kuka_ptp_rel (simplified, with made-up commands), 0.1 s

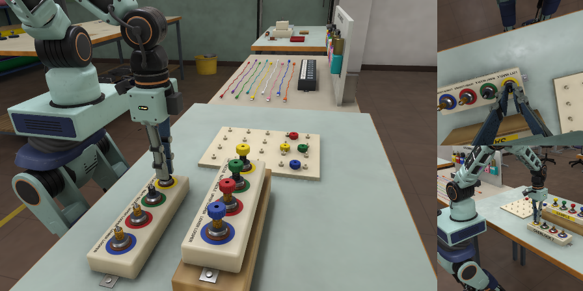R joints 81 38 64 120 -46 51 9, 384 -203 935, 0 0 -100, -1 100 0, 13. Torso joints 368. Base. Camera 661 -720 1277, -26 85 -46, 96 27 -3

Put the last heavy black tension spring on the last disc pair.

GRIP(10.5)
